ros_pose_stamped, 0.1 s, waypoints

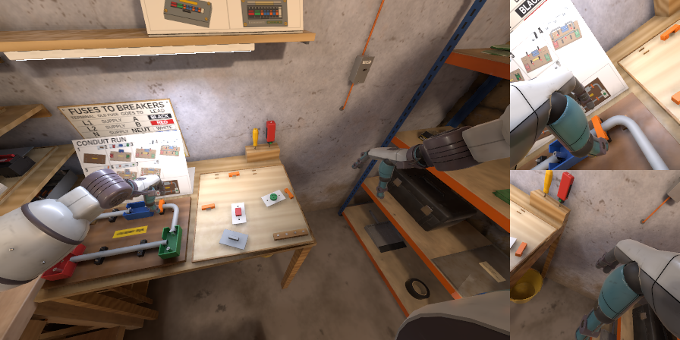R 500 -480 1064, 0 0 -100, 100 0 0, 119, tips 21 -14 152, 30 130 154, 6 130 155. L 597 322 944, 0 1 -100, -100 1 0, 43, tips 21 -14 153, 21 -101 154, 9 -55 92. Base. Head -8 45. Camera 140 -11 1526, 70 -10 -71, -14 -99 0
right_pose: {position: {x: 0.5003, y: -0.4803, z: 1.0636}, orientation: {x: 0.707, y: 0.707, z: 0.000, w: 0.000}}
right_gripper: {position: 0.1190}
right_thumb: {thumb_x: 0.0213, thumb_y: -0.0135, thumb_z: 0.1519}
right_index: {index_x: 0.0300, index_y: 0.1296, index_z: 0.1536}
right_middle: {middle_x: 0.0057, middle_y: 0.1303, middle_z: 0.1545}
left_pose: {position: {x: 0.5968, y: 0.3221, z: 0.9444}, orientation: {x: -0.703, y: 0.711, z: 0.003, w: 0.002}}
left_gripper: {position: 0.0434}
left_thumb: {thumb_x: 0.0211, thumb_y: -0.0142, thumb_z: 0.1530}
left_index: {index_x: 0.0210, index_y: -0.1013, index_z: 0.1543}
left_middle: {middle_x: 0.0086, middle_y: -0.0548, middle_z: 0.0924}
base: {forward: 0.0000, left: 0.0000, turn_left: 0.000}
head: {pan: -0.136, tilt: 0.784}

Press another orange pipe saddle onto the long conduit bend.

right_pose: {position: {x: 0.5005, y: -0.4803, z: 1.0634}, orientation: {x: 0.707, y: 0.707, z: 0.000, w: 0.000}}
left_pose: {position: {x: 0.5947, y: 0.2865, z: 0.9549}, orientation: {x: -0.589, y: 0.808, z: 0.001, w: 0.002}}
left_gripper: {position: 0.0433}
left_thumb: {thumb_x: 0.0219, thumb_y: -0.0143, thumb_z: 0.1531}
left_index: {index_x: 0.0209, index_y: -0.1012, index_z: 0.1544}
left_middle: {middle_x: 0.0087, middle_y: -0.0548, middle_z: 0.0925}
base: {forward: 0.0001, left: -0.0002, turn_left: 0.000}
